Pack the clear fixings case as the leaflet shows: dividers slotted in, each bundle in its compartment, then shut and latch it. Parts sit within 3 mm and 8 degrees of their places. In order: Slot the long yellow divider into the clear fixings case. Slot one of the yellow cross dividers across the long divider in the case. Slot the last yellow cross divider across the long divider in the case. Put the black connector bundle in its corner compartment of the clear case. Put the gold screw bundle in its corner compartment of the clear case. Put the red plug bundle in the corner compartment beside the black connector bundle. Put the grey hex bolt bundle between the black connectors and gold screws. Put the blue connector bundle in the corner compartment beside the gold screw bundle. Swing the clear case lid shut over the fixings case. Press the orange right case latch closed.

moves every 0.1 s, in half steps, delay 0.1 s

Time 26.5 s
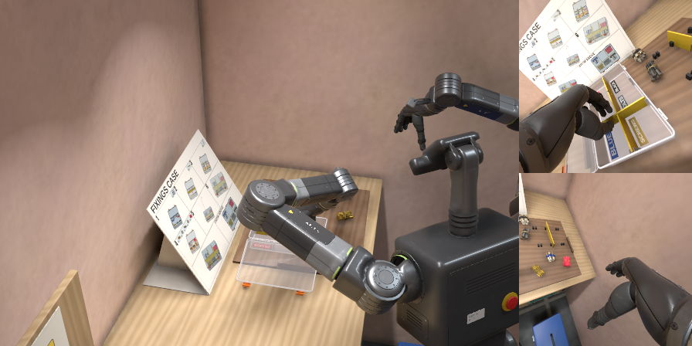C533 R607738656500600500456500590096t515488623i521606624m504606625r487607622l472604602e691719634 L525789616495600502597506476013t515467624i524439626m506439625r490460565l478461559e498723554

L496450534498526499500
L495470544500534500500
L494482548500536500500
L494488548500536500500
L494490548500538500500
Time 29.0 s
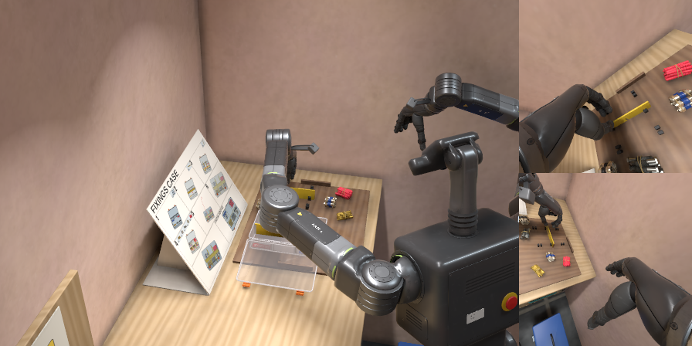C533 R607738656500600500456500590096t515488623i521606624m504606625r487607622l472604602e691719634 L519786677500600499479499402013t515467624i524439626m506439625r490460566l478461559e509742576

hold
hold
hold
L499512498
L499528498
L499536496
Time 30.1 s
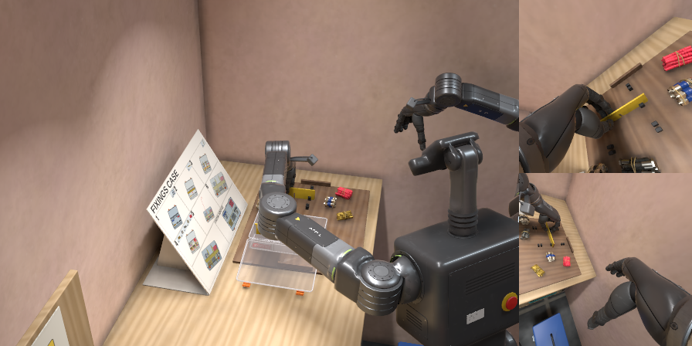C533 R607738656500600500456500590096t515488623i521606624m504606625r487607622l472604602e691719634 L519797676500600500480500402004t515464624i524445625m506444625r490460566l478461559e508748575

Lm500505500
Li499501499m500501499
Lt501493497i498503498m500501498r500499498l501500498
Lt501492497m499502498r500500497
Lt501491497i499505498m499504498r500500497l501500497
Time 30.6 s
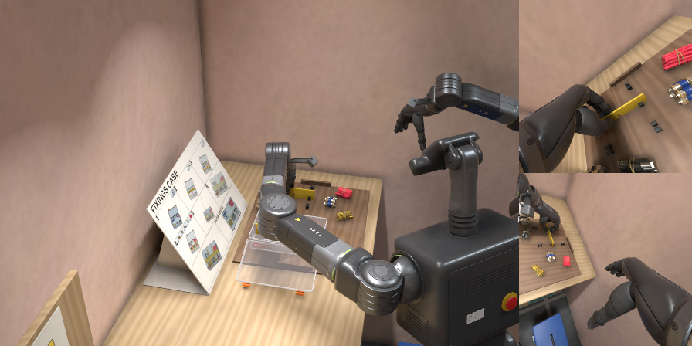C533 R607738656500600500456500590096t515488623i521606624m504606625r487607622l472604602e691719634 L519797676500600500480500402000t515462624i523447625m507447625r490460565l479460558e508748575

Lt501493498r500500497
Lm500504499r500500497l500500498
L501492496r500500497l500500498
L501480496
L501466498t501492498r500499497l500499498e507480504
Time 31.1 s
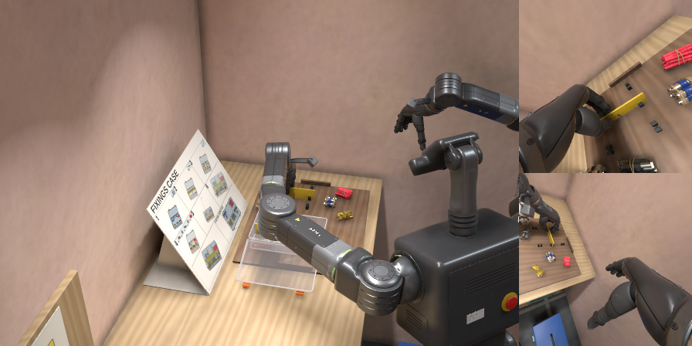C533 R607738656500600500456500590096t515488623i521606624m504606625r487607622l472604602e691719634 L519796676500600500480500402000t515462624i524447625m506447625r490460560l479460555e508748575

L501450498
L501442498r500499498l500499498
L501450496
L501462498
L499478498r499499499l500499499
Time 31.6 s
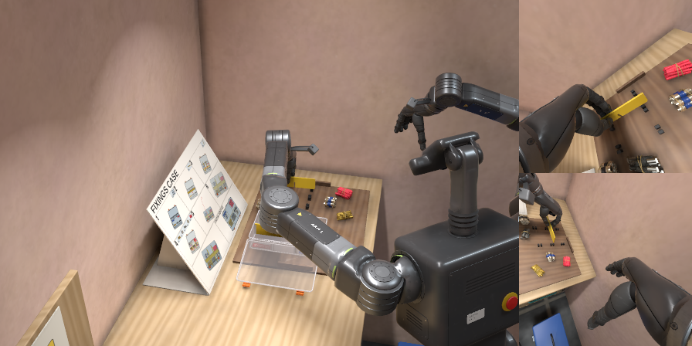C533 R607738656500600500456500590096t515488623i521606624m504606625r487607622l472604602e691719634 L519784676500600500480500402000t515461624i524448625m506447625r490459557l478459552e509742575

hold
hold
Lr500498499l500500499
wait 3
L501498496
hold
L499498496
hold
hold
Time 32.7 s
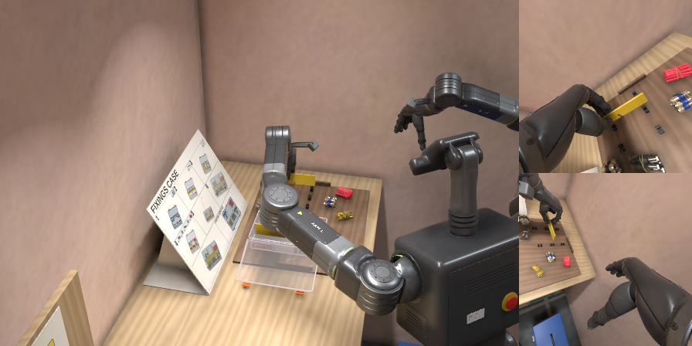C533 R607738656500600500456500590096t515488623i521606624m504606625r487607622l472604602e691719634 L519783676500600500480500402000t515461624i524448625m506447625r490457556l478458551e509741575

L497494480500488500500
L494490465500474500500
L493486454502466501500
L493490452502464501500e471466458
L493492452500464500500e479464465
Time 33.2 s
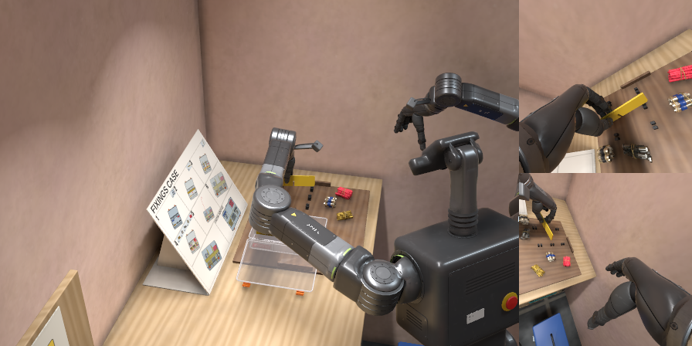C533 R607738656500600500456500590096t515488623i521606624m504606625r487607622l472604602e691719634 L517781667499600501505501400000t515461624i524448625m506447625r490457556l478458551e502736566

L493492454500464500500
L493490454500462500500
L493492454499464502500
L493492454499464502500
L493494454500464500500
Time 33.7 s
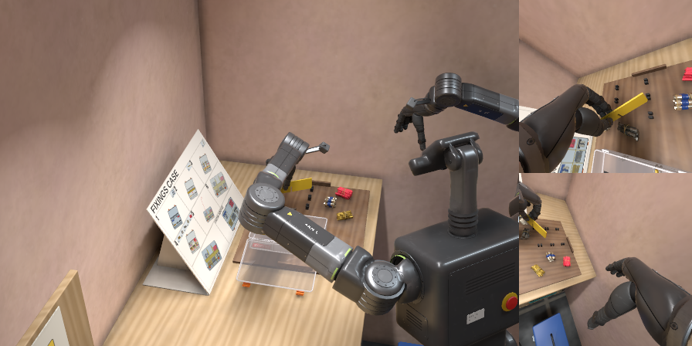C533 R607738656500600500456500590096t515488623i521606624m504606625r487607622l472604602e691719634 L515780655498600501537501407000t515461624i524448625m506447625r490457556l478458551e498729558

L493496454500462500500
L493496454499462502500e499480483
L493498452499464502500e500482487
L493498454499464502500e500484487
L493498454500464500500e500488492
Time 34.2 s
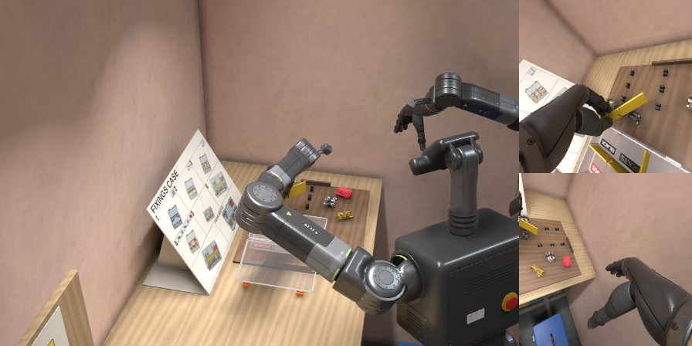C533 R607738656500600500456500590096t515488623i521606624m504606625r487607622l472604602e691719634 L513779644497600501564502423000t515461624i524448625m506447625r490457556l478458551e496724553

L493500454500464500500e502486492
L493500454499464502500e502490494
L493502454498464501500e502494499
L493502454500464500500e502494499
L493502452500462500500
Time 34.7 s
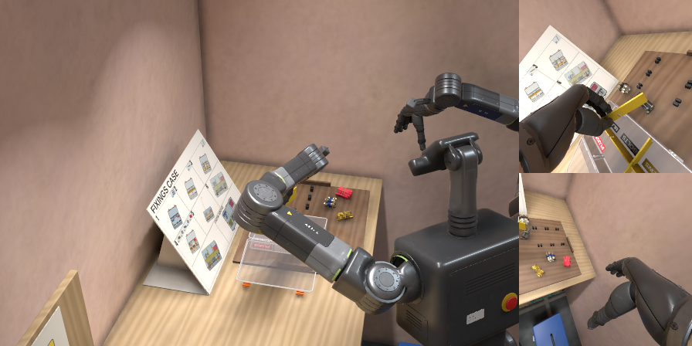C533 R607738656500600500456500590096t515488623i521606624m504606625r487607622l472604602e691719634 L511780633497600500585503448000t515461624i524448625m506447625r490457556l478458551e496721550

L493504452499462502500
L493506454499464502500
L493506458499468502500
L495504465500472500500
L496502478498482499500
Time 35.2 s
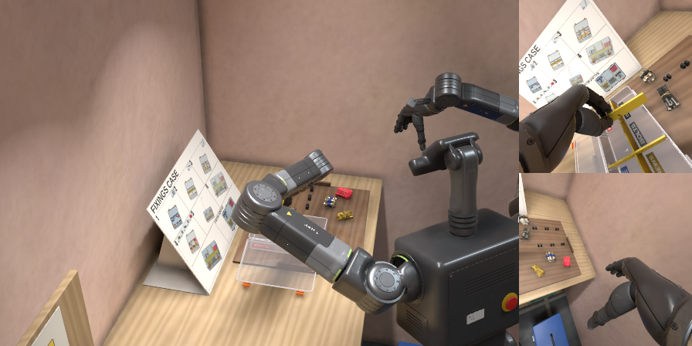C533 R607738656500600500456500590096t515488623i521606624m504606625r487607622l472604602e691719634 L508782621496600499598504479000t515461624i524448625m506447625r490457556l478458551e496721549

hold
L501498498
hold
Lt500492497
hold
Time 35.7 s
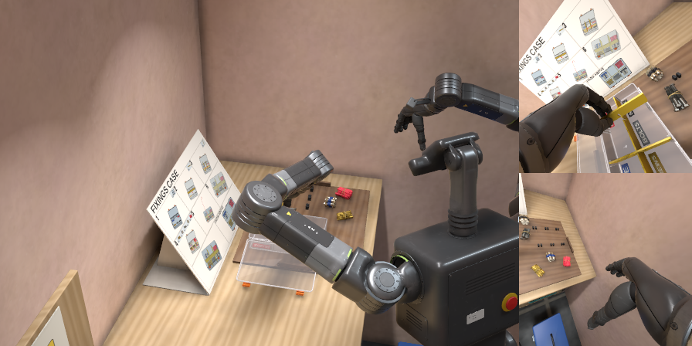C533 R607738656500600500456500590096t515488623i521606624m504606625r487607622l472604602e691719634 L508782621496600498598504479000t515461624i524448625m506447625r490457556l478458551e496721549

L500502494
L498512487501500498500
L498520487
L498522491
L499520498
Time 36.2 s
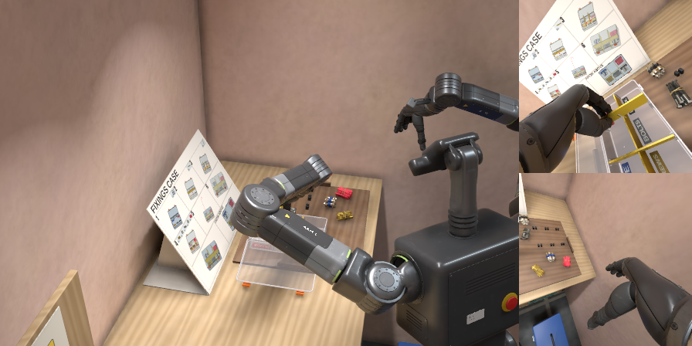C533 R606738656500600500456500590096t515488623i521606624m504606625r487607622l472604602e691719634 L508787619497600498598503479000t514461624i524448625m506447625r490457556l478458551e494723548

L501522498e501502504
L501524498e500506506
L501526498e498514508
L501528498e498514508
L501528498
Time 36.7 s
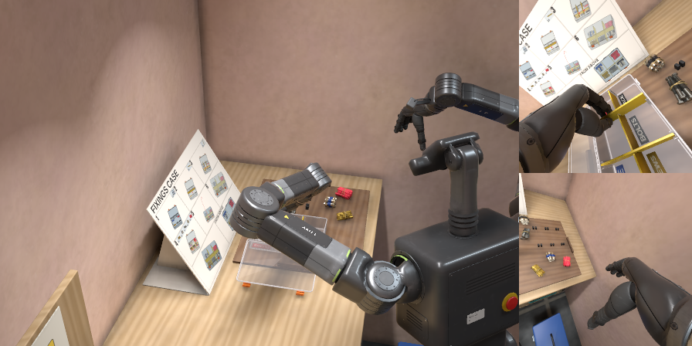C533 R607738656500600500456500590096t515488623i521606624m504606625r487607622l472604602e691719634 L508793619497600498598503479000t514461624i524448625m506447625r490457556l478458551e494726549

L502520499
hold
hold
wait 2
L501498498t500494498i499503499m500502499
Lt500498500i500501500m500501500
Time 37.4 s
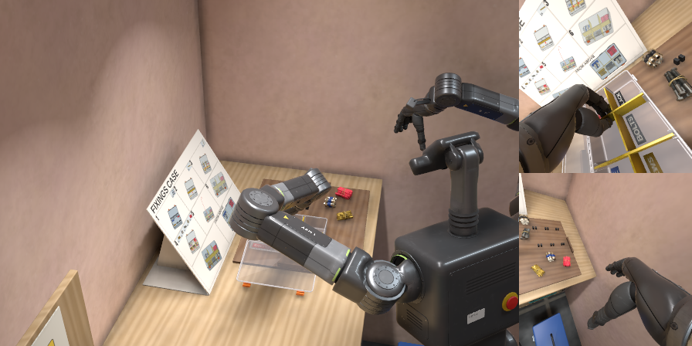C533 R607738656500600500456500590096t515488623i521606624m504606625r487607622l472604602e691719634 L508796619497600498598503479000t514461624i524448625m506447625r490457556l478458551e494727550

Lt500501500i500499500m500499500
Lt500501500i500499500m500499500
Lt500502500i500498500m500498500
Lt500502500i500497500m500497500
Lt500505500i500493500m500493500r500501501l500501501
Lt501503500r500501502
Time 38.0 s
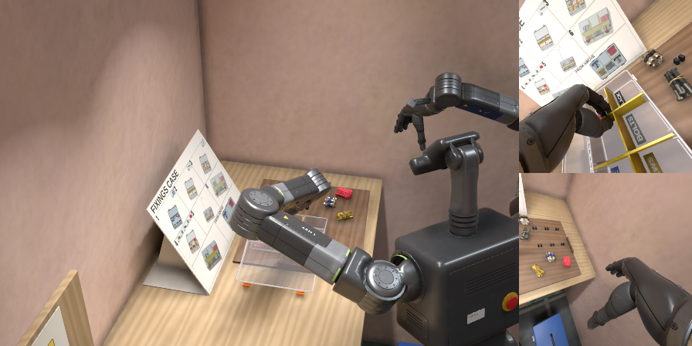C533 R607738656500600500456500590096t515488623i521606624m504606625r487607622l472604602e691719634 L508796619497600498598503479006t514464624i524444625m506444626r490457556l478458551e494727550

Lr500502506l501502505
Lr500501504l501501504
Lt500501500r500501506l501501506
Lr500501505
L501494498r500502503l500500503
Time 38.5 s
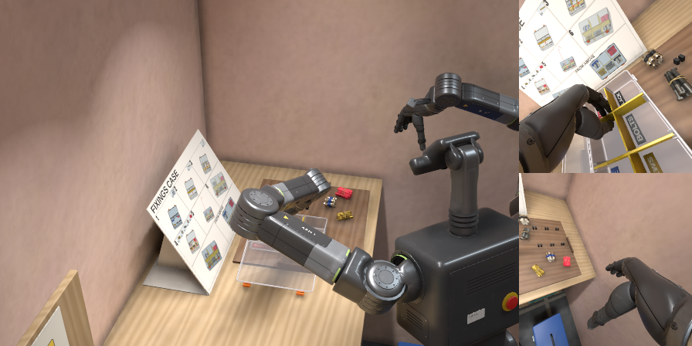C533 R607738656500600500456500590096t515488623i521606624m504606625r487607622l472604602e691719634 L508796619497600498598503479014t515467624i524439625m506438626r490459563l479461557e494727550

L501482498r500500502
L501468498r500500501
L501452498l501500501
L501446498
L501452498
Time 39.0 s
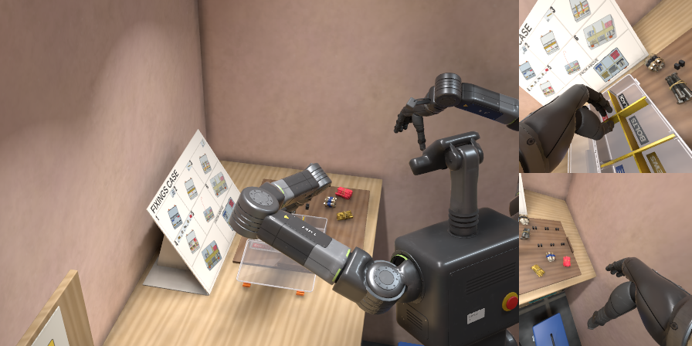C533 R607738656500600500456500590096t515488623i521606624m504606625r487607622l472604602e691719634 L508787619497600498598503479014t515468624i524439625m506438626r490460566l479461560e494724548

L501464498
L501480498e503490497
Le504490499
hold
hold
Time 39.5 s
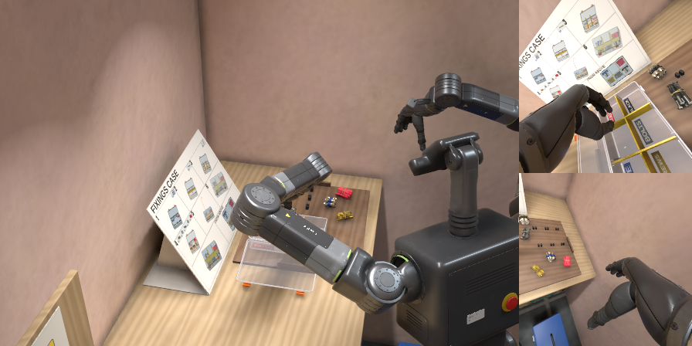C533 R607738656500600500456500590096t515488623i521606624m504606625r487607622l472604602e691719634 L508783619497600498598503479014t515468624i524439625m506438626r490460566l479461560e495721547

hold
Lt500505501i500493501m500503497
Lt500518503i498479503m499514485
Lt500533501i496466501m499520466
Lt500536498i492466497m500513458
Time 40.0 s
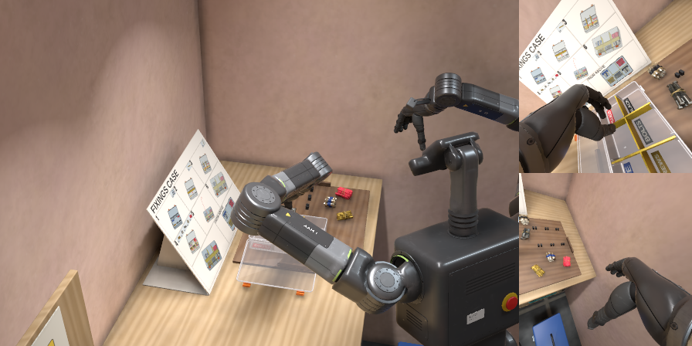C533 R607738656500600500456500590096t515488623i521606624m504606625r487607622l472604602e691719634 L508783619497600498598503479035t515486627i522417629m505454607r490460566l479461560e495721547

Lt500526496i494478495
Li495490497m501499487
Li498497499m500499495
Lm500499496
Lt500501500
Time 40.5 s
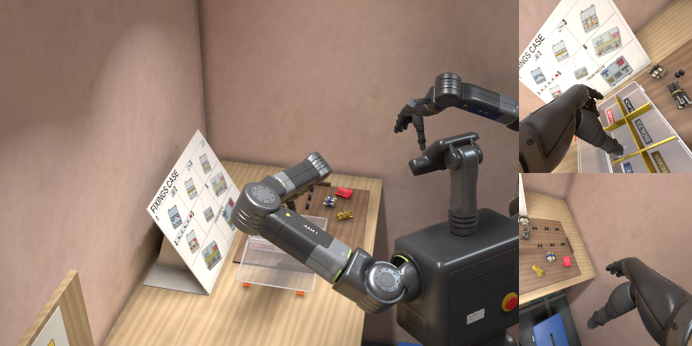C533 R607738656500600500456500590096t515488623i521606624m504606625r487607622l472604602e691719634 L508783619497600498598503479071t515512623i515395624m506457575r490460566l479461560e495721547

hold
hold
L497492518t500497501i500503501
L490488541502502501500t500492501i500508501
L484484568502504501500t500487501i500512501
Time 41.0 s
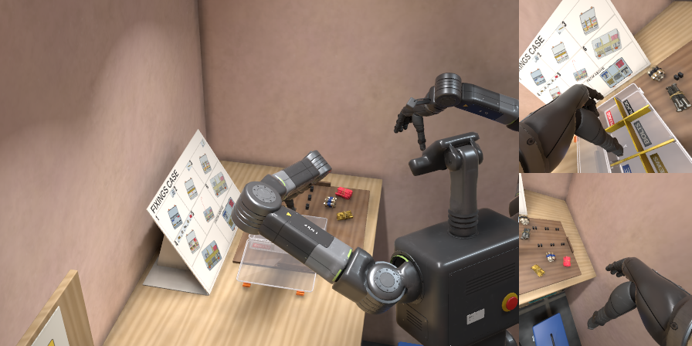C533 R607738656500600500456500590096t515488623i521606624m504606625r487607622l472604602e691719634 L507782623497600498598503479065t515509624i515400625m506457574r490460566l479461560e496721549

L481484586502504501500t500488500i500510500
L478486598502504501500t500489500i500506499e536508563
L477492602502506501500t500488500i500507499e541512566
L478498598504506501500t500486500i500510500e544516569
L481504588504504501500t500489500i500511500
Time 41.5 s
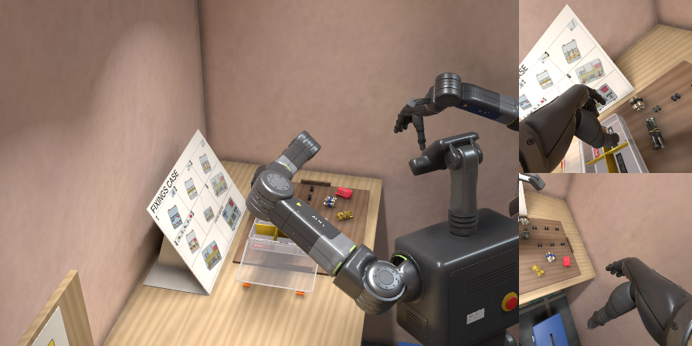C533 R607738656500600500456500590096t515488623i521606624m504606625r487607622l472604602e691719634 L501780648497600499597503475037t515488624i515416625m506457574r490460566l479461560e506724566

L484506568t500499500i500502500
L489502547504502501500t501495499i501506499m500500498r500500498l500500498
L494500521t500498500i500504500m500499500r500500501l500501500
Lt500501500i500501500m500500501r500500501
Lt500497500i500504500m501500500r500499500l501500500
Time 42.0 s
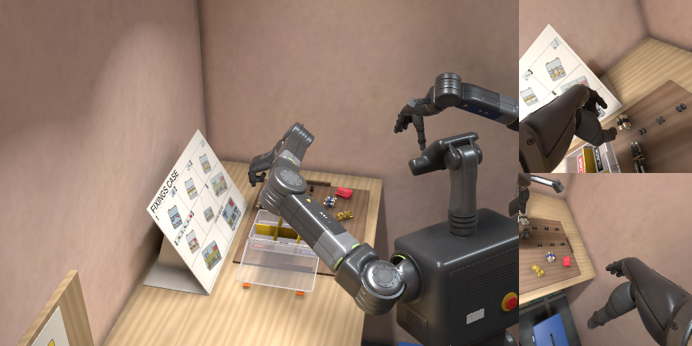C533 R607738656500600500456500590096t515488623i521606624m504606625r487607622l472604602e691719634 L499781659497600501596504473028t515483624i515423625m506456574r490460566l479461560e512728573

Lt500499500i500501500m500500501r500499500l500499500
L501500498t500496500i500504500m500500499r500500499
L499516502500492500500t500501500i500499500m499500500r500501500
L499534504500484500500
L499546502500484500500
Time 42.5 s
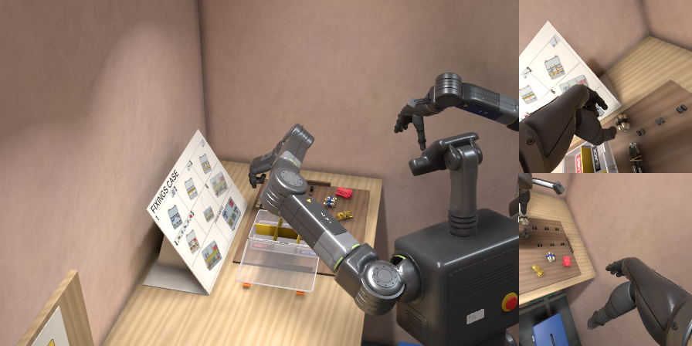C533 R607738656500600500456500590096t515488623i521606624m504606625r487607622l472604602e691719634 L499785660497600501598504479025t515481624i516425625m506456574r490460566l479460559e513730575

L500548500500490500500
L501542498
L501534498
L499520498e505506506
L499506498e505500504
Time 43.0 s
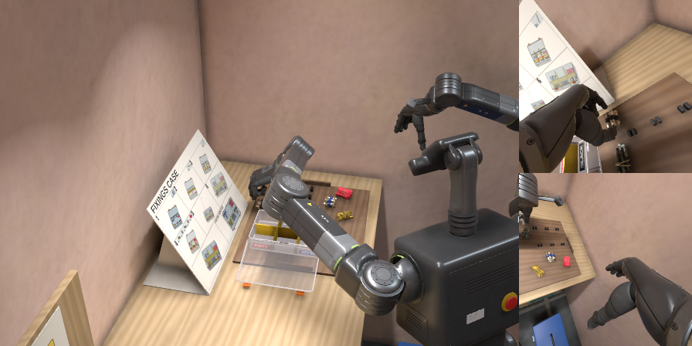C533 R607738656500600500456500590096t515488623i521606624m504606625r487607622l472604602e691719634 L499795661497600500599503483026t515482624i516425625m506456574r490460566l479460559e513735578

hold
Lt500498500i499502500
Lt500495500i499504500
Li500505500
Lt500496500i500505500
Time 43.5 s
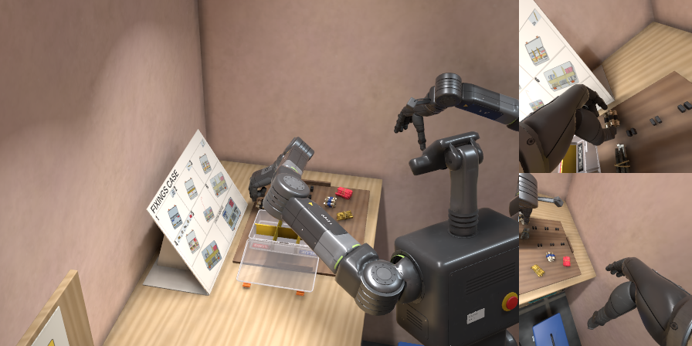C533 R607738656500600500456500590096t515488623i521606624m504606625r487607622l472604602e691719634 L499795661497600500599503483020t515478624i515428625m506457574r490460566l479460559e514735578

Lt500497500i500505500
Lt500497500i500505500
Lt500499500i500502500
Lt500495499i500506498m501500499r500499499l500500499
Lt500490498i501510497m501500497r500500497l500500497
Ll501500497
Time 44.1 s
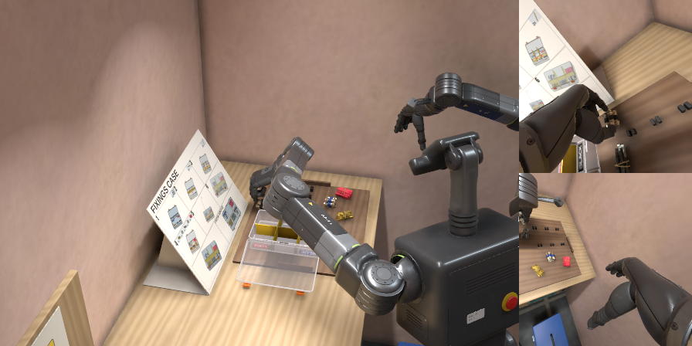C533 R607738656500600500456500590096t515488623i521606624m504606625r487607622l472604602e691719634 L499795661497600500598503483017t515476624i515431625m507456572r490460565l478460558e514735578

Lt501490498m500500497r500500497
Li501509498m500500497r500500497l501499498
Lm500500497r500500497l500500498
Lm500500497r500500497l500500498
L501494498m500500497r500500497l500500498
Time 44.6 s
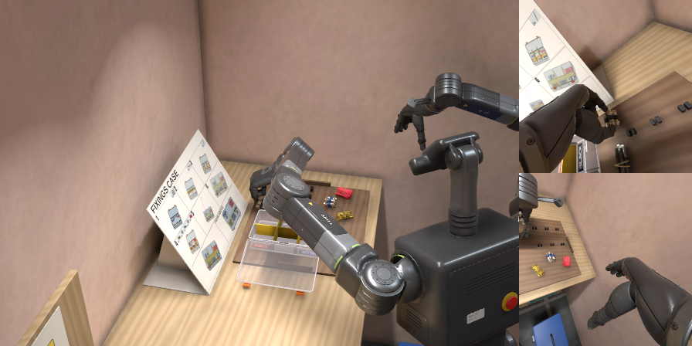C533 R607738656500600500456500590096t515488623i521606624m504606625r487607622l472604602e691719634 L499795661497600500599503483017t515476624i515432625m507456568r490460560l479460554e514735578

L501480498
L501460498m500500497r500499498l500499498
L501444496
L501436496
L499442498t500490498m500499499r499499499l500499499
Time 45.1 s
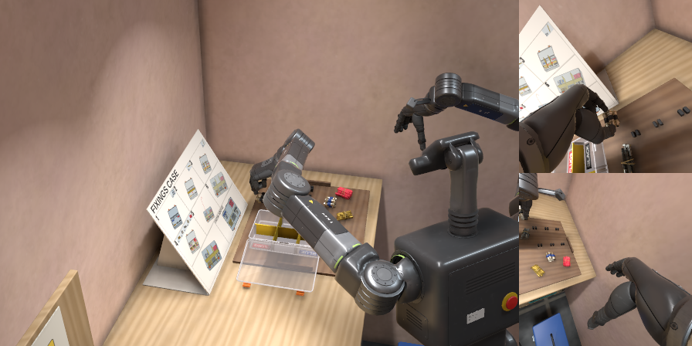C533 R607738656500600500456500590096t515488623i521606624m504606625r487607622l472604602e691719634 L499785660497600501599504483017t515476624i515432625m507456564r491459557l478459552e514730577

L499458498
L501478498
L501492498r500498499
hold
hold
L504494478
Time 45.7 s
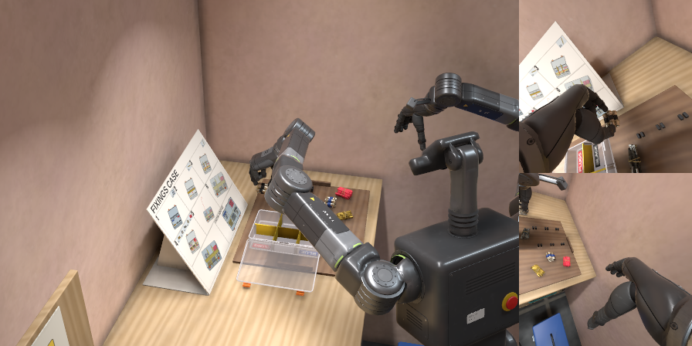C533 R607738656500600500456500590096t515488623i521606624m504606625r487607622l472604602e691719634 L499779661497600500599503483018t515476624i515432625m507455563r490457556l478458551e515729576

L507492456500502500500e472478467
L509490432500504500500
L511494418500504500500
L513498412500504500500
L513504418501506498500e459490442
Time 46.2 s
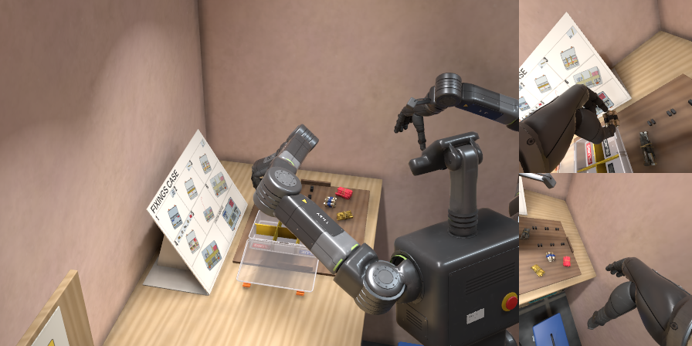C533 R607738656500600500456500590096t515488623i521606624m504606625r487607622l472604602e691719634 L501779644496600501598504480018t515476624i515432625m507455563r490457556l478458551e504723563

L510506436e472490454
L507506456498502499500
L505504476
hold
L501498498
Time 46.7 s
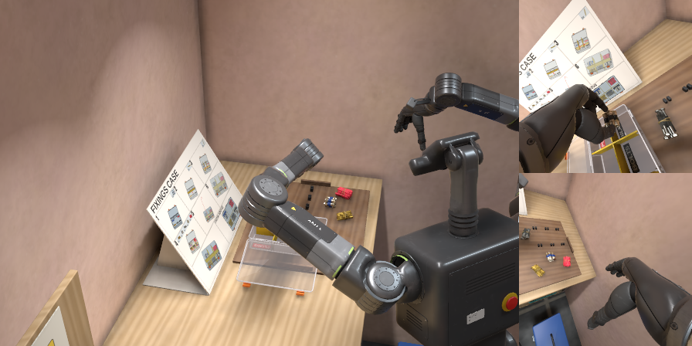C533 R607738656500600500456500590096t515488623i521606624m504606625r487607622l472604602e691719634 L503780634496600501597504478018t515476624i515432625m507455563r490457556l478458551e499722555

hold
L501500498
L501514498
L498532499
L498540499
L500538500
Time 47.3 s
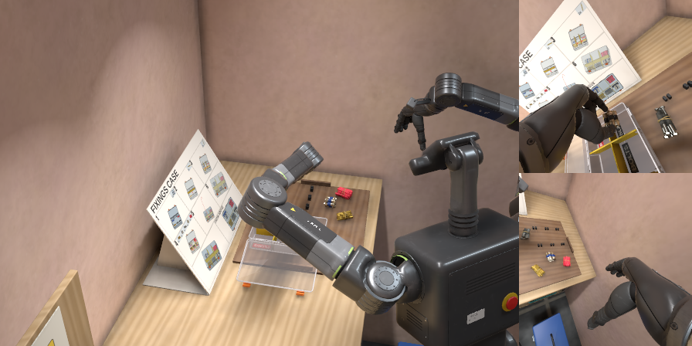C533 R607738656500600500456500590096t515488623i521606624m504606625r487607622l472604602e691719634 L503785634496600501598504478018t515476624i515432625m507455563r490457556l478458551e498724556

L501536498
L501530498
L501516498
L501504498
hold
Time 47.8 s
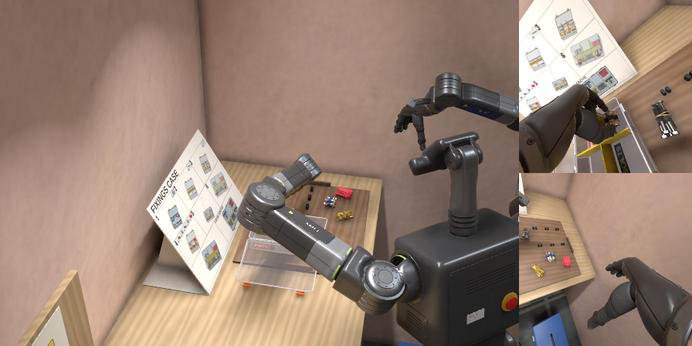C533 R607738656500600500456500590096t515488623i521606624m504606625r487607622l472604602e691719634 L502793634496600501597504478018t515476624i515432625m507455563r490457556l478458551e498728557

hold
Lt500492498i501507499
Lt500497500i500502500
Lt500501500i500499500
Lt500502500
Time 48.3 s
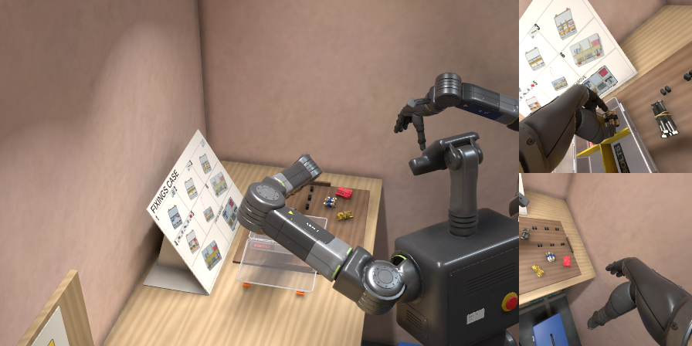C533 R607738656500600500456500590096t515488623i521606624m504606625r487607622l472604602e691719634 L502793634496600501597504478019t515477624i515430625m507455563r490457556l478458551e498728557

Lt500502500i500499500
Lt500502500i500498500
Lm500501505r500502504l501502502
Lm500501506l501502503
Li500499500r500501504
